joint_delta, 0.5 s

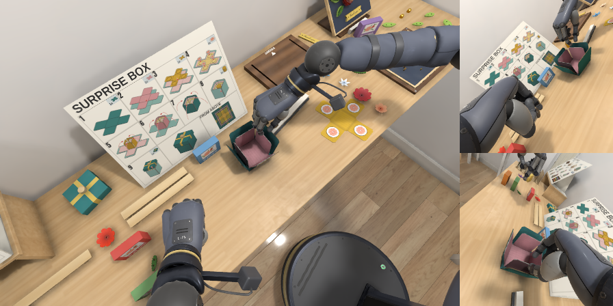R joints 80 50 -85 89 105 -47 -30, 595 -159 106, 5 13 -99, 48 87 14, 4, tips 15 33 124, 16 61 126, 7 43 74, -10 40 66, -21 39 60. L joints 45 33 -28 105 60 -77 -5, 582 133 152, 14 -15 -98, -69 70 -20, 0, tips 21 -45 81, 17 -48 125, 6 -43 75, -10 -40 66, -23 -39 60. Torso joints 636. Base. Camera 462 134 653, 29 -30 -91, -80 -59 -6

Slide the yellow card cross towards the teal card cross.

R499503501502502500498501t500500500i499501500m500500500r500500500l501500500 L501498498500498500502500t500500500i500500500m500500500r500500500l500501500 B498500440
